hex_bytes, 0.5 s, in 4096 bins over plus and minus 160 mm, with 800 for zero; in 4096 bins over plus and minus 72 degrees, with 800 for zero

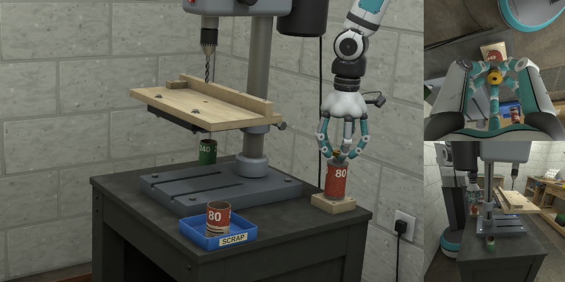R 324 435 1489, 0 100 1, -55 0 -84, 40, tips 0 -28 146, 27 -9 147, 17 23 146, -17 23 147, -27 -9 146. Camera 575, 1 28 96, 100 -5 0

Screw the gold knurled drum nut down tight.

7FD8077F97EA7FC1CBD0680083F7FF7C18187FF7C37B37F68227CA7FF8668207FF
